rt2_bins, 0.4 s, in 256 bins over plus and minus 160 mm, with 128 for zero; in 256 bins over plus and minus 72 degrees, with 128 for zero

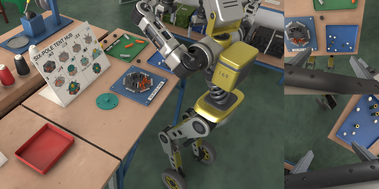R 311 -275 170, 0 0 -100, 50 87 0, 110. L 401 -47 292, 0 0 -100, 0 -100 0, 110. Base. Camera -388 945 997, 48 -51 -71, -70 -71 4

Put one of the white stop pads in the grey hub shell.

0 128 128 128 128 128 128 0 128 128 128 128 128 128 0 132 128 148
